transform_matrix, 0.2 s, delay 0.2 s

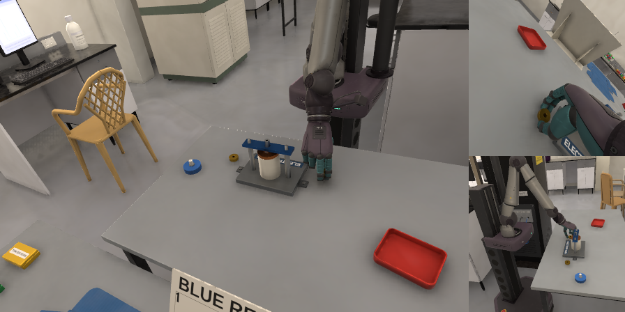R 427 169 17, 0 0 -100, 91 41 0, 23, tips 15 25 124, 24 62 125, 6 64 125, -10 43 56, -22 42 50. Base. Camera 1027 426 578, -58 -56 -60, -60 79 -15
matrix: -0.407 0.914 0.001 0.427 0.914 0.407 0.000 0.169 0.000 0.001 -1.000 0.017; gripper: 0.023; thumb: 0.015 0.025 0.124; index: 0.024 0.062 0.125; middle: 0.006 0.064 0.125; ring: -0.010 0.043 0.056; little: -0.022 0.042 0.050
base: 0.000 0.000 0.000

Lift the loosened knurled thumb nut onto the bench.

matrix: -0.399 0.917 0.000 0.427 0.917 0.399 -0.001 0.168 -0.001 -0.001 -1.000 0.024; gripper: 0.042; thumb: 0.015 0.014 0.124; index: 0.024 0.077 0.126; middle: 0.006 0.077 0.126; ring: -0.010 0.042 0.058; little: -0.022 0.041 0.052
